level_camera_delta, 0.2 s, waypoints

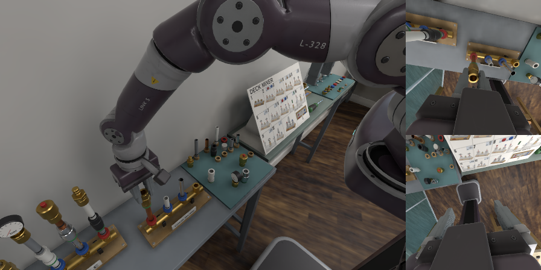R 373 294 637, 0 100 0, 72 0 69, 94. L -148 471 315, 0 100 0, 73 0 69, 24. Base. Camera 677, 1 65 76, 100 -1 0

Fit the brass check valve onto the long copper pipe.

R500500500 L500504501500500500476 B500500500
